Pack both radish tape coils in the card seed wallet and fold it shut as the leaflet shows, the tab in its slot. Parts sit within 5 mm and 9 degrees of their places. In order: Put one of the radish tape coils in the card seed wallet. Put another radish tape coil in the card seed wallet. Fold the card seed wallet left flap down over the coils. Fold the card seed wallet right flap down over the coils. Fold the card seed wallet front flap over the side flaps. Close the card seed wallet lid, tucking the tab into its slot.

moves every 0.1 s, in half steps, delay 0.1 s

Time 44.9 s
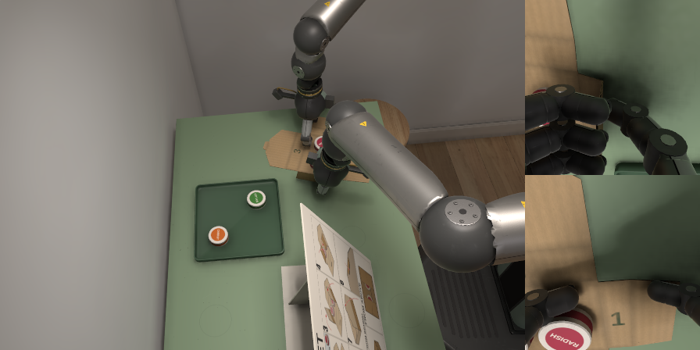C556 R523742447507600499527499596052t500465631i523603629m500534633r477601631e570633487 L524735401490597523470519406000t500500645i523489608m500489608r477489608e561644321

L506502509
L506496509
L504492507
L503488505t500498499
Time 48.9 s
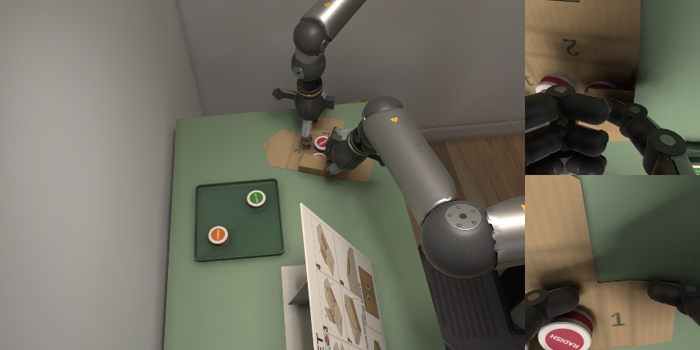C556 R523742447507600500527498596051t500465630i523603629m500534633r477601630e569633487 L530731414467589532465520408000t500499645i523489608m500489608r477489608e562645319

Rm500500503 L499510496
Lt500503502
Rt500500501 L501508498500500500500t500504503
Lt500505503
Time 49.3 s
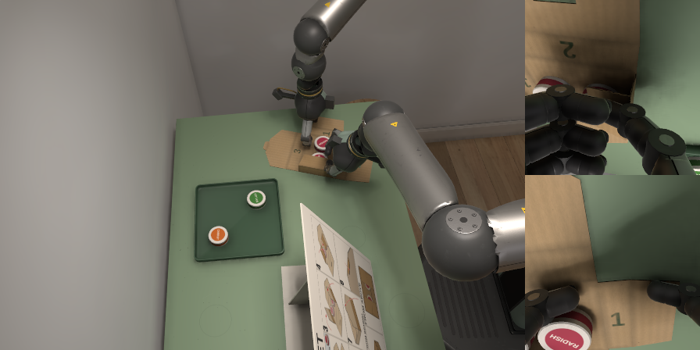C556 R523742447507600500527498596051t500465630i523603629m500534633r477601630e569633486 L529732413466588532465520408000t500497643i523489608m500489608r477489608e562646319

Lt500506504
R504508499t500499500 Lt500507504
R502502501 Lt500508504
R503494503 L501510498t500509505
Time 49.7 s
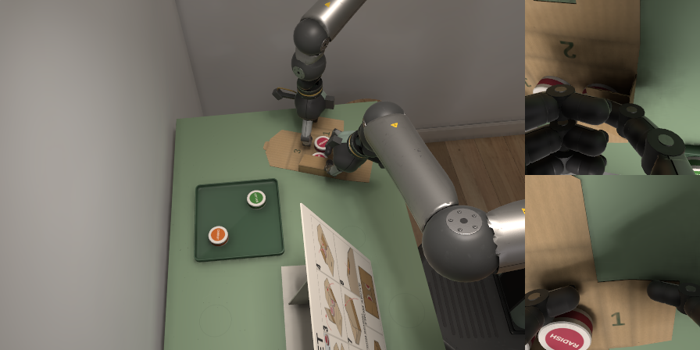C556 R523742447507600500527498596051t500465631i523603629m500534633r477601630e569633486 L529732413466588533465521409000t500496643i523489608m500489608r477489608e562646319

R504488507498506500500t500499501 Lt500510505
R503484514497514503500m500501500
R504486517497524505500t500500501m500500498 Lt500511506
R505492519498530507500 Lt500512506
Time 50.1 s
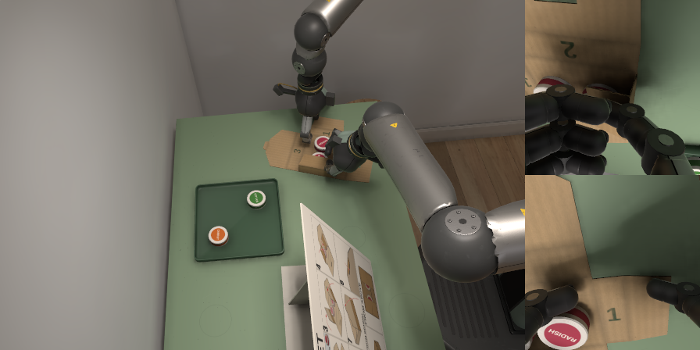C556 R523740449506600498532499595052t500464631i523603629m500534636r477601630e571632490 L529732413466588533465521409000t500496643i523489608m500489608r477489608e562646319

R505498521498534507500 Lt500513506
R505500519498534507500m500500499 Lt500513506
R505500519498532507500 Lt500513506
R506502517499530504500 Lt500514506
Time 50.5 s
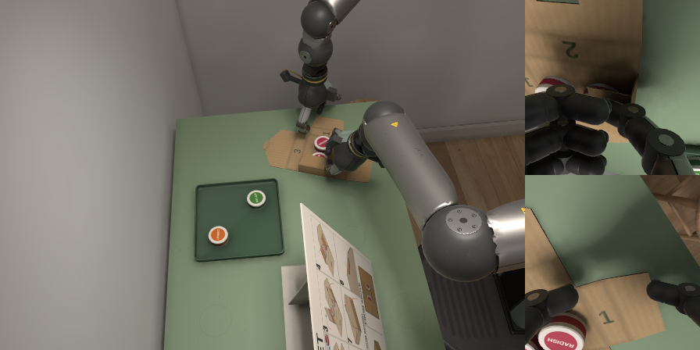C556 R524739453501600496554503584052t500464632i523603629m500534634r477601630e576633497 L529732414466588533465521409000t500497644i523489608m500489608r477489608e562646319

R503506512499524504500
R501510506499516504500 Lt500514506
R500510500 Lt500514506
R500510494500502500500 Lt500515506
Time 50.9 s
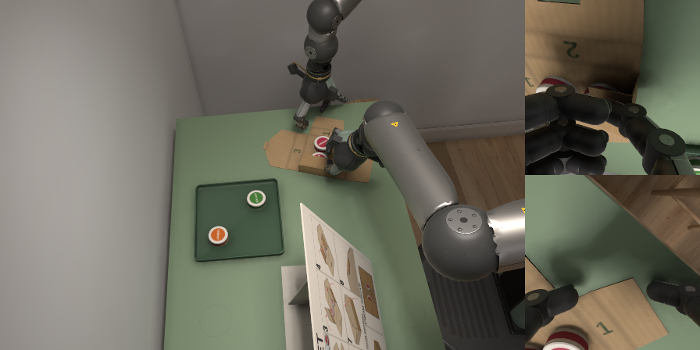C556 R524740456496600495568506573052t500464632i523603629m500534633r477601630e579635501 L530732414466588533465521409000t500498644i523489608m500489608r477489608e562646319

R499506490
R497502488
R497500486 Lt500515506
R499500488r500502498
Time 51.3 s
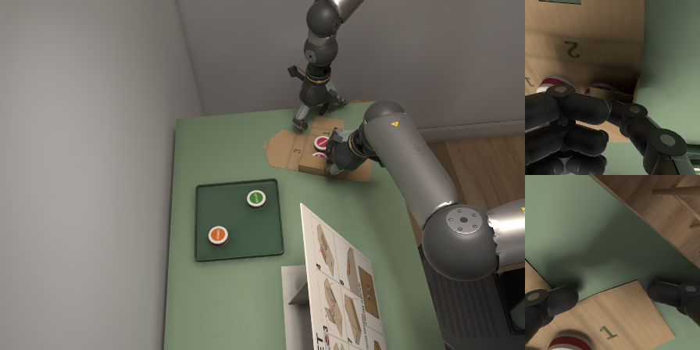C556 R524742455496600496569506572052t500464632i523603629m500534633r477602630e578636500 L530732414466588533465521409000t500499644i523489608m500489608r477489608e562646319

R500496492m500500501 Lt500515507
R500490494
R501488496
R500488498r500501499 Lt500515506
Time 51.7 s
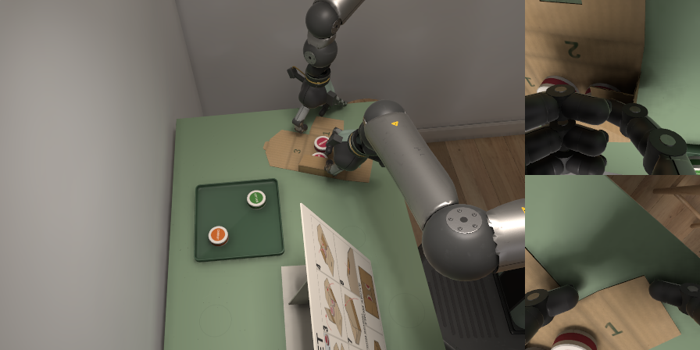C556 R524741454496600496569506572054t500464632i523603629m500536634r477602630e577635499 L530731414466588533465521409000t500500645i523489608m500489608r477489608e562646319

R500496500m500497499
R501504504
R504506507m500497499
R504506507
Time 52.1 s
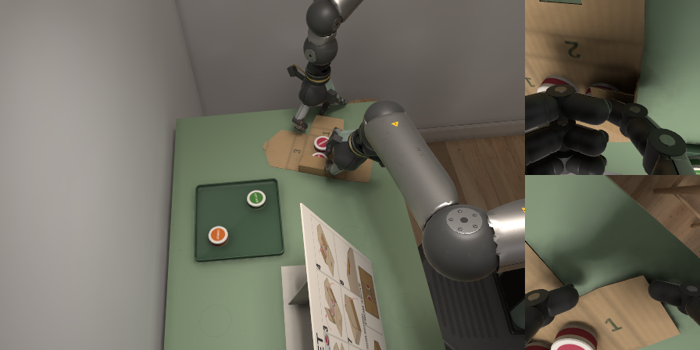C556 R524740454496600495569506572052t500465632i523603629m500535633r477602630e578635500 L530731414466588533465521409000t500500645i523489608m500489608r477489608e562646319

R503506505m500501500 Lt500516506
R500506500m500501500
R499504494
R498500490
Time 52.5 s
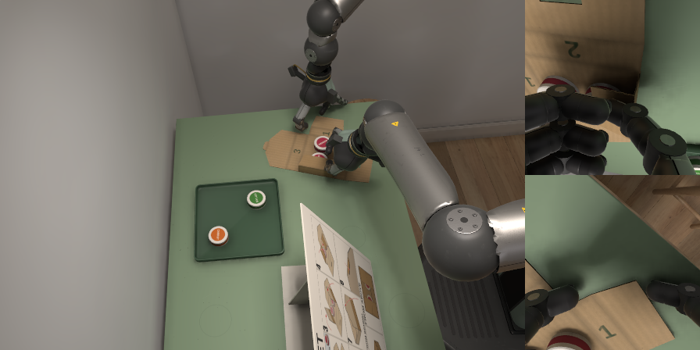C556 R524741456496600495569506572052t500465632i523603629m500534633r477602630e578636500 L530731414466588533465521409000t500500645i523489608m500489608r477489608e562646319

R499500490
R499498490499500502500
R500494492497500505500r500501498
R501488496498498507500
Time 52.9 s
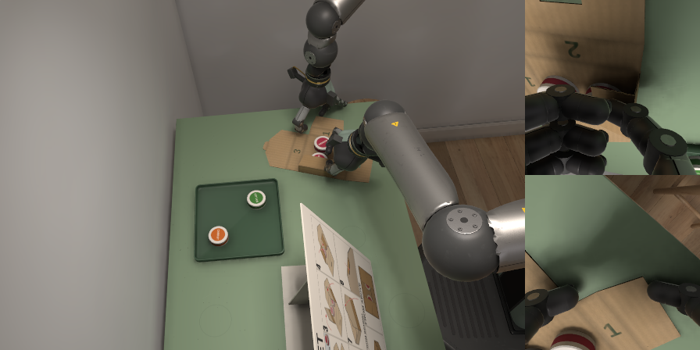C556 R524741454496600495569506572053t500464632i523603629m500535633r477602630e578636500 L530731414466588533465521409000t500500645i523489608m500489608r477489608e562646319

R501478496496498509500
R502470493495498512500m500498500
R501466489496496507500r500503498
R498464484499496502500r500502498
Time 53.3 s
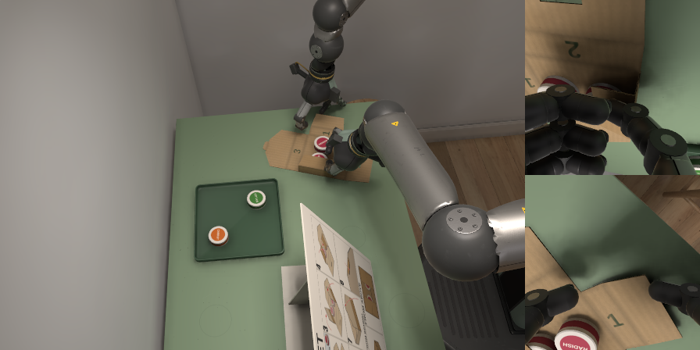C556 R524737453489599492567513573053t500464632i523603629m500535633r477599632e581634504 L530731414466588533465521409000t500500645i523489608m500489608r477489608e562646319

R495466474500492500500m500498500r500504497 Lt500515506
R494470469500488500500r500502498
R494476462501480498500
R493482456504474493500m500497500 Lt500514506
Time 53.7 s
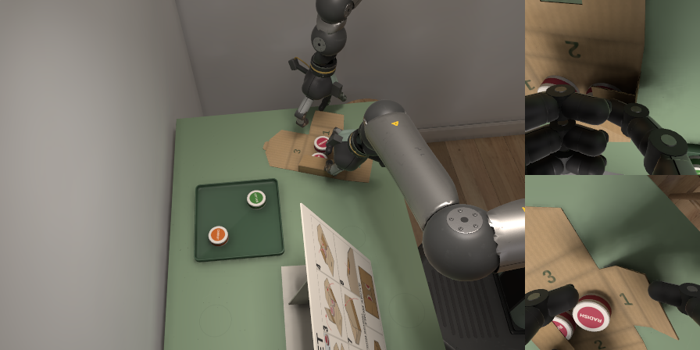C556 R523730449489599491562514577053t500465632i523603629m500535633r477603629e580631503 L530731414466588533465521409000t500501645i523489608m500489608r477489608e562646319

R495494464508474490500r500503498e461486446
R497506474510474489500e464486447
R501512481510474489500r500502498e469494450
R502516485510478489500e471502452
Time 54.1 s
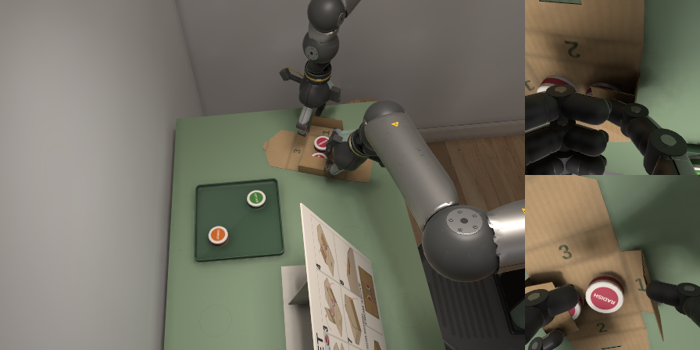C556 R522729442497600494546507588051t500465632i523603629m500533633r477602630e573628493 L530731414466588533465521409000t500500645i523489608m500489608r477489608e562646319

R501518489511488493500
R498514490509496496500
Rm500501500 Lt500514506
R500502498502500500500
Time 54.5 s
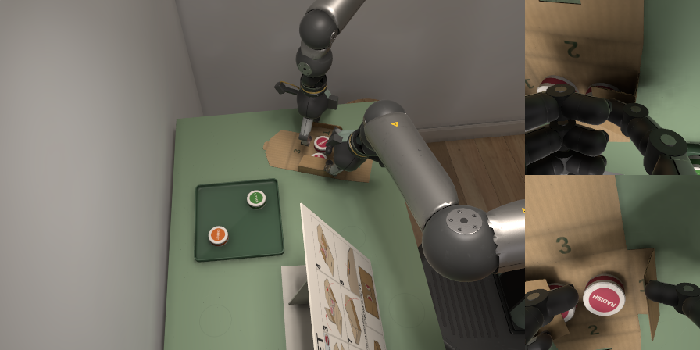C556 R522732439503600501537498593050t500464632i523603629m500533633r477603629e568629485 L530731414466588533465521409000t500500645i523489608m500489608r477489608e562646319

R502500500
Lt500513506
hold
hold
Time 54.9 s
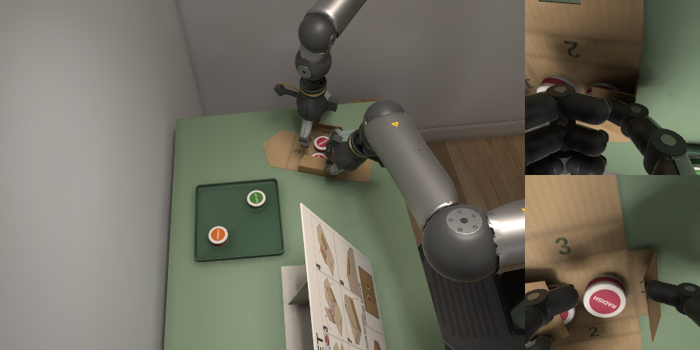C556 R523732439503600502537497593052t500464632i523603629m500534633r477603629e568629484 L530731414466588533465521409000t500500645i523489608m500489608r477489608e562646319

hold
hold
R500500500
Rm500501500
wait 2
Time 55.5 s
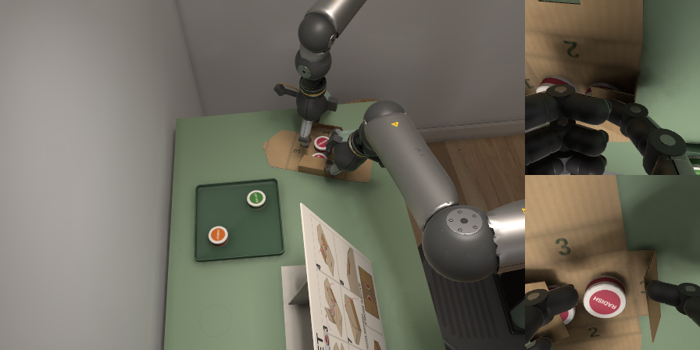C556 R522732439503600502537497593052t500464632i523603629m500534633r477603629e568629484 L530731414466588533465521409000t500500645i523489608m500489608r477489608e562646319

hold
hold
R498502507497512503500
R496504516493526504500m500499500
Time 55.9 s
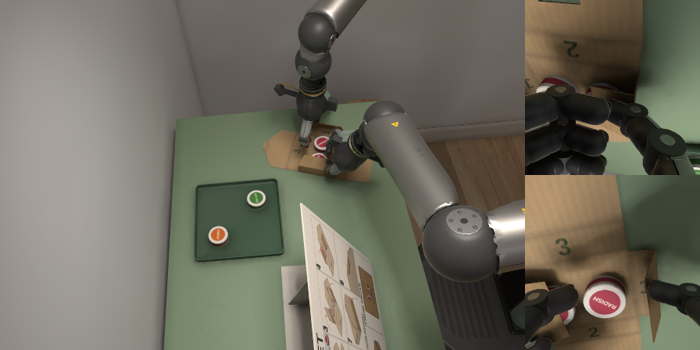C556 R522732439503600502538497593053t500464632i523603629m500535633r477603629e568629484 L530731414466588533465521409000t500500645i523489608m500489608r477489608e562646319

R498514525493532506500
R502524531494532508500
R500532523493528506500
R497532511495524503500
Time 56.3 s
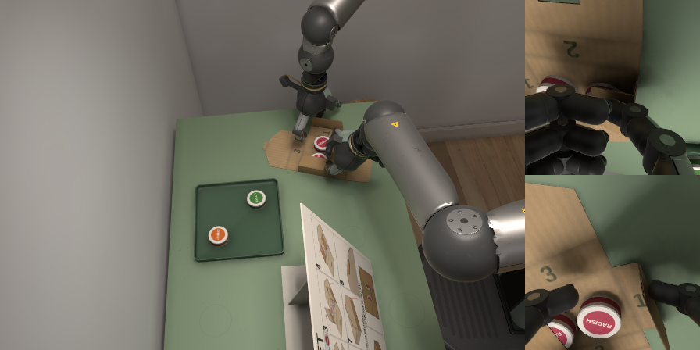C556 R522736445498600496558504581052t500465632i523603629m500534633r477603629e572632491 L530731414466588533465521409000t500500645i523489608m500489608r477489608e562646318

R498522499499514502500 Lt500513505
R499510490500506502500
R499502488
R499496490498502500500
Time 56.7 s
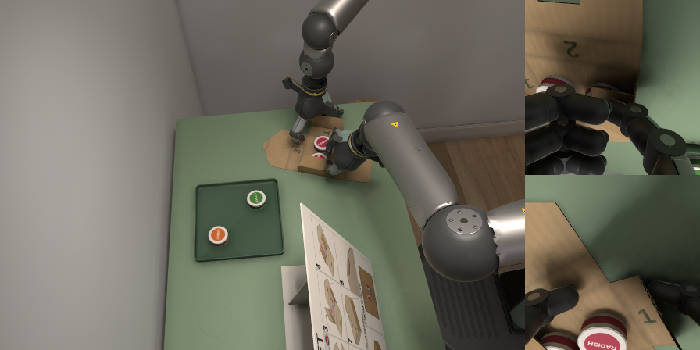C556 R521741445496600496565506575053t500465632i523603629m500535633r477603629e573636493 L530731414466588533465521409000t500500645i523489608m500489608r477489608e562646318

R500490492495502503500
R500486492493500506500
R500484492493498506500m500497500
R499484490495500505500
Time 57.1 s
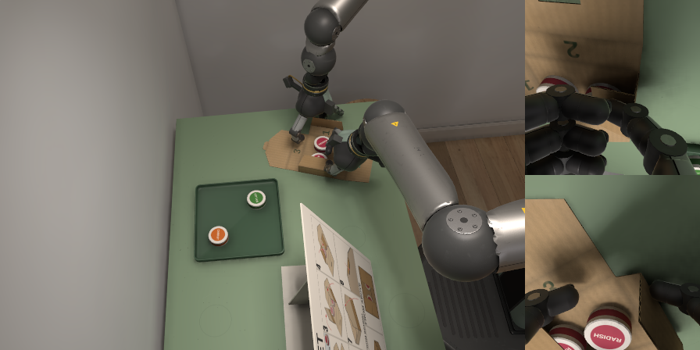C556 R521739443494599492566510575054t500465632i523603629m500536633r477603629e574635495 L530731414466588533465521409000t500500645i523489608m500489608r477489608e562646319

R499486488m500497500
R498488486
R496496485501500498500m500497500
R494502485
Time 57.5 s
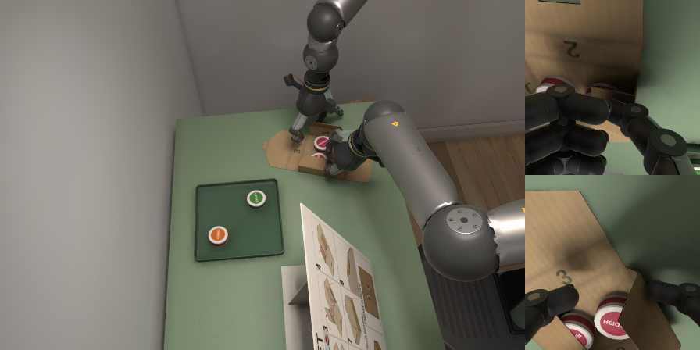C556 R520736441492599491566512574052t500465632i523603629m500534634r477603629e575634496 L530731414466588533465521409000t500500645i523489608m500489608r477489608e562646319

R494506485503498497500 Lt500512505
R497506486503496497500m500498499
R499504490503496497500
R500502492502496500500
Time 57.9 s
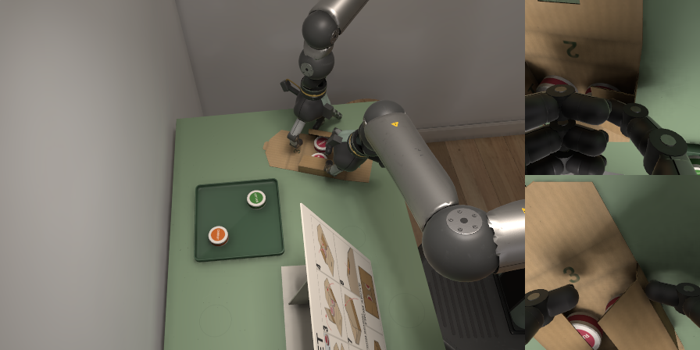C556 R519737438495600492564509576050t500465632i523603629m500533633r477603629e572635491 L529731414466588533465521409000t500500645i523489608m500489608r477489608e562646319

R499502496m500501500
R500500500500496500500
R506498509501488496500
R512496515501478489500
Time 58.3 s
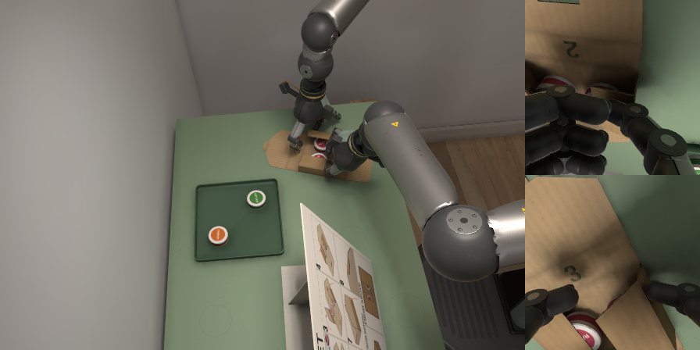C556 R520737438495600493562508578051t500464632i523603629m500533633r477603629e571635490 L529731414466588533465521409000t500500645i523489608m500489608r477489608e562646319

R512490515502472485500
R511480510504468483500
R506470492508468482500
R502466477508472482500t500499502m500502502e468466430
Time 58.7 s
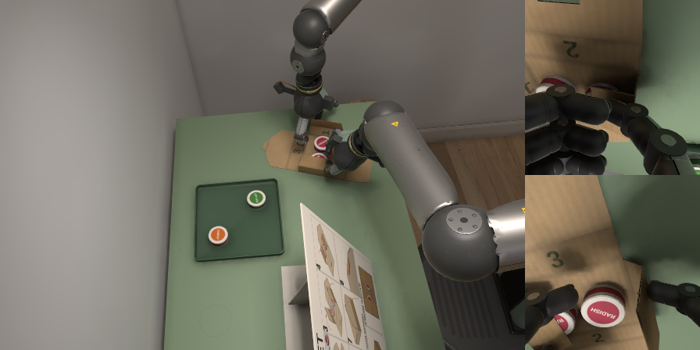C556 R522735441508600495544501590051t500464632i523603629m500533633r477603629e570632487 L529731414466588533465521409000t500500645i523489608m500489608r477489608e562646319

R495474466504474483500t500498502m500503503e467470422
R493492465502476485500t500498502e471488421 Lt500512505
R494504469501486487500e477498427
R494506475499496490500e484506444
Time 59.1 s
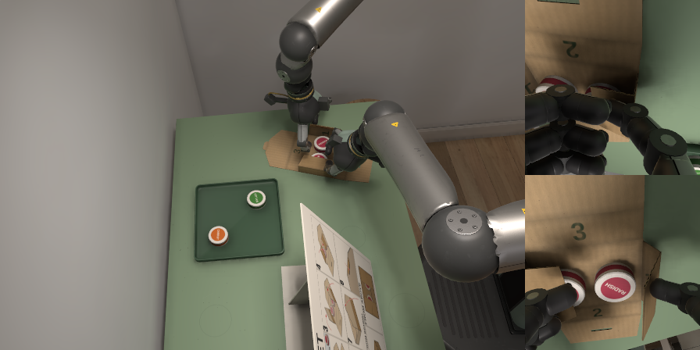C556 R522731434520598501526494596056t500463634i523603629m500537636r477603629e564627472 L529731414466588533465521409000t500500645i523489608m500489608r477489608e562646319

R496508483497500495500m500499500e492508463
R497510486495500497500e495510479
R498506492e498512486
Re499508494
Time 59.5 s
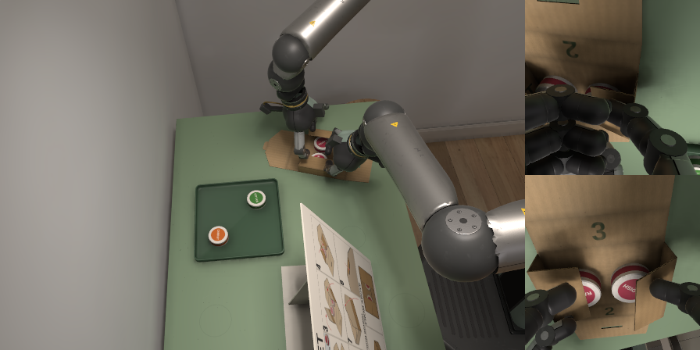C556 R520733431524597499525495597057t500462634i523603629m500537636r477603629e562627464 L529731414466588533465521409000t500500645i523489608m500489608r477489608e562646319

hold
hold
R500504500497500497500
R500510498494500493500
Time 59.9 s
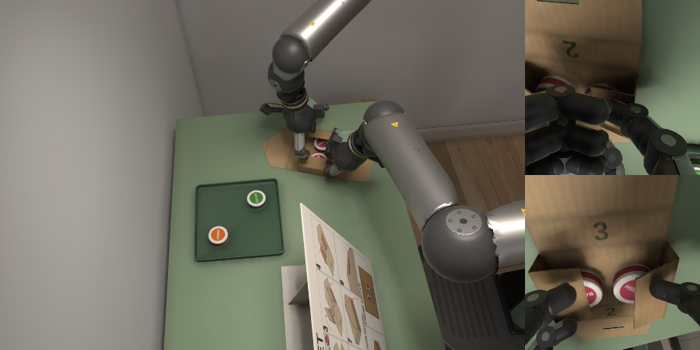C556 R520733430525597498525495597056t500462634i523603629m500536636r477603629e562628464 L529731414466588533465521409000t500500645i523489608m500489608r477489608e562646319

R499512496
R499510496
R501510498
R502512500m500500501
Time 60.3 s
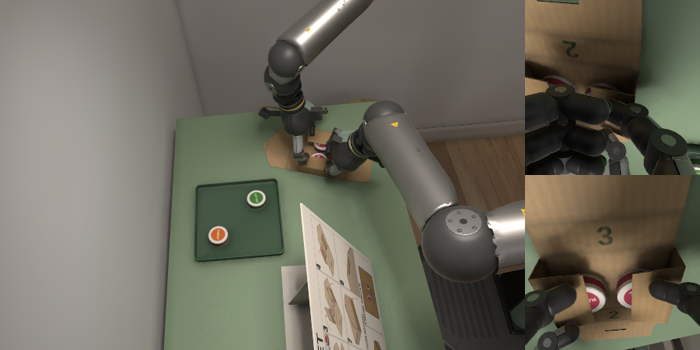C556 R520735430527596496525497597056t500463634i523603629m500536636r477603629e561630461 L529731414466588533465521409000t500500645i523489608m500489608r477489608e562646319

hold
R501510504501500498500
Rt500498502 Lt500511505
hold
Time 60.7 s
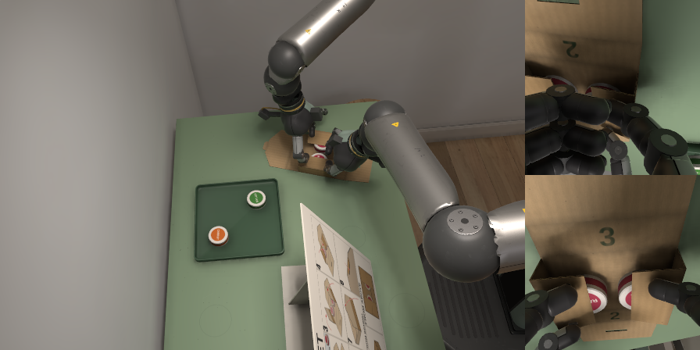C556 R520735429528596495524498597055t500463633i523603629m500536636r477603629e561631461 L529731414466588533465521409000t500500645i523489608m500489608r477489608e562646319

hold
R503510505t500498503
R504510507 L501512498
Rt500498503 L501502498
Rt500498503 L504490499
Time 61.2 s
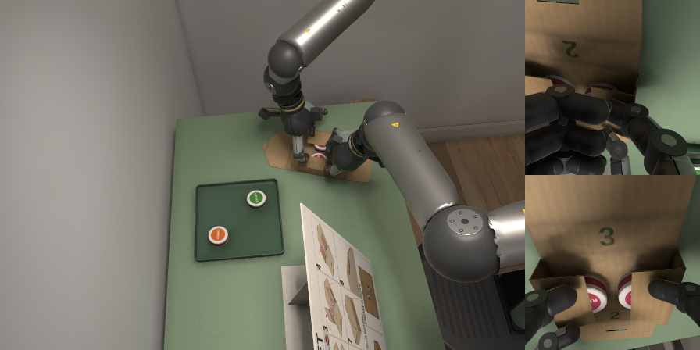C556 R520735429528596495524498597055t500463633i523603629m500535636r477603629e561631461 L529731414466588533465521409000t500500645i523489608m500489608r477489608e562646319

L504482499
Rm500501500 L502478500t500506503
L506482499503492495500t500497499
L514490497506482490500t500492497e500500494
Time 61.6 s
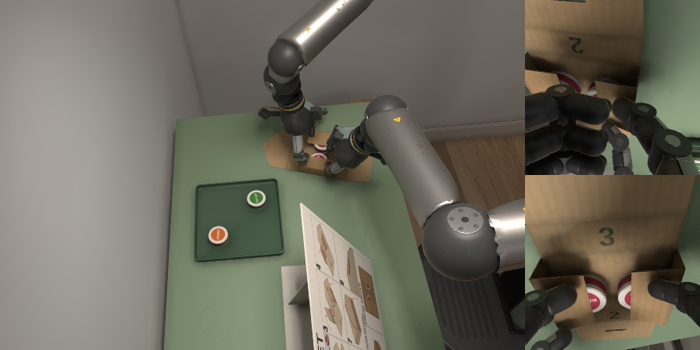C556 R520735430528596495524498597055t500463634i523603629m500535636r477603629e561631462 L530728413466588533465520408003t500509649i523489608m500489608r477489608e561644319

Rt500497502m500501500 L528494495510468483500t500491496e500504494
L537496492515456478500
Rm500501500 L543504489516450473500
L546508488515448471500
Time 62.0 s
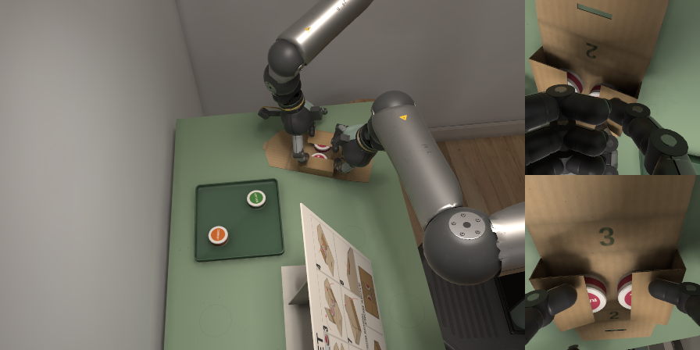C556 R520735430527596495524499597056t500463634i523603629m500536636r477603629e561631462 L536727412469589532490531405000t500502646i523489608m500489608r477489608e562645317

Rt500498502 L550514487513444470500
L548518486511444470500
L550520487512444468500
L550520487511444470500
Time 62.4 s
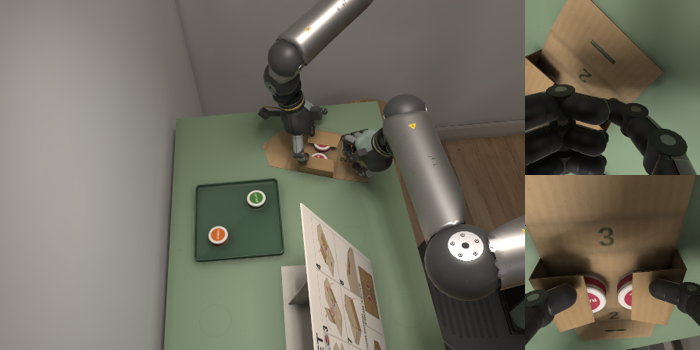C556 R520735430527596495524499597056t500463634i523603629m500536636r477603629e561631462 L546730410476592531535538414000t500500645i523489608m500489608r477489608e564653315

Rt500498502 L548518486509446471500e509524496
L543514489508450473500
L533510492505462480500
L524506496505476486500
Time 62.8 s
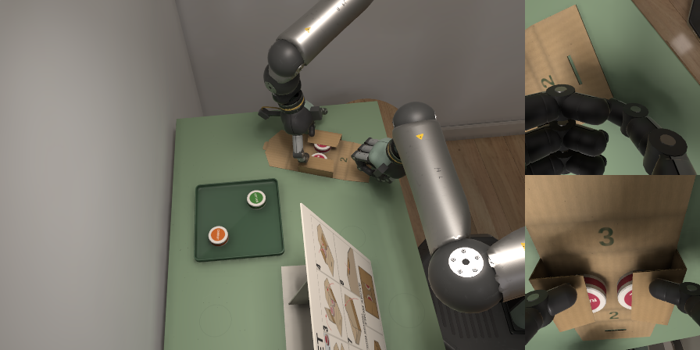C556 R520735430527596495524498597056t500463634i523603629m500536636r477603629e561631462 L556734407483594530573533440000t500500645i523489608m500489608r477489608e566659313

L510502498502488493500
hold
Rt500498501
hold
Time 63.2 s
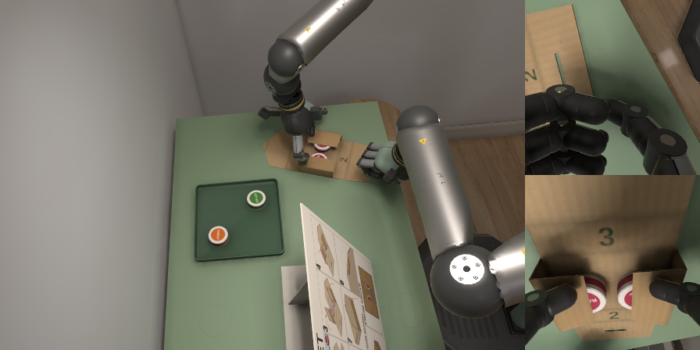C556 R520735430528596495524498597056t500463633i523603629m500536636r477603629e561631462 L559735406485594530581529449000t500500645i523489608m500489608r477489608e567661312

Rt500499501
hold
Rt500499502m500500501 L502500501
L501500504
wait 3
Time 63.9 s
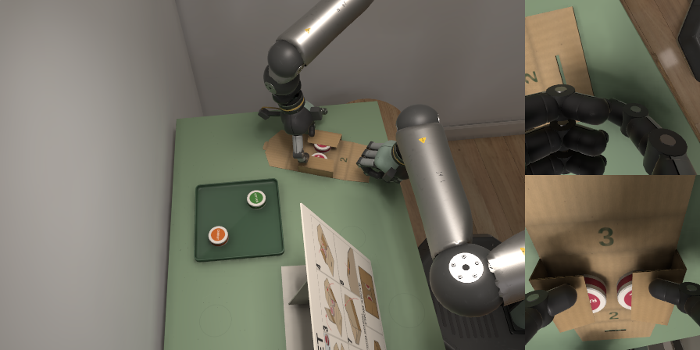C556 R520735430528596495524498597056t500463633i523603629m500536636r477603629e561631462 L559735407485594530581529449000t500500645i523489608m500489608r477489608e567661312

L496502501
L493506504
L491512504
L493516504
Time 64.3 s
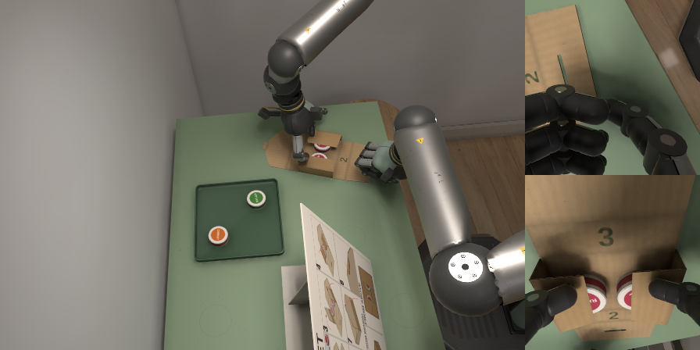C556 R520735430528596495524498597055t500463633i523603629m500536636r477603629e561631462 L558736407486594530581529449000t500500645i523489608m500489608r477489608e567661313

L494514501
Rt500499501 L498510500
L500506500
hold
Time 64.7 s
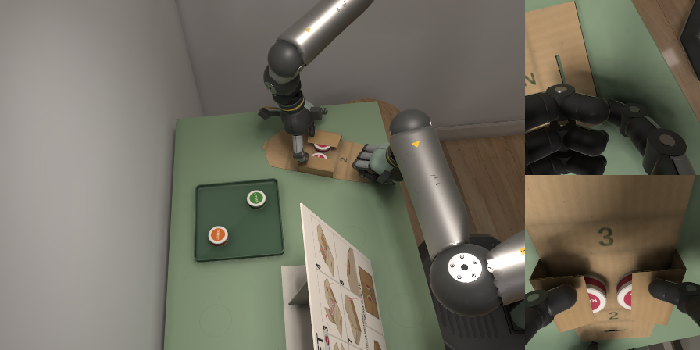C556 R520735430528596495524498597055t500463633i523603629m500536636r477603629e561631462 L557738408486594530581529449000t500498644i523489608m500489608r477489608e567663313

L500504500t500502501
hold
Rt500500502 Lt500503502
L494502501500498500500
L491502504t500504502
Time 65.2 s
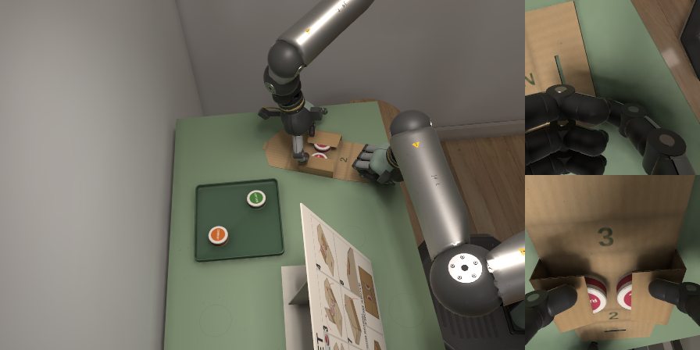C556 R520735430528596495524498597055t500463633i523603629m500536636r477603629e561631461 L557738408485594531581529449000t500498644i523489608m500489608r477489608e567663313

Rt500499501 L489504505t500504502
L488502503
L492498502t500505503
L496492501
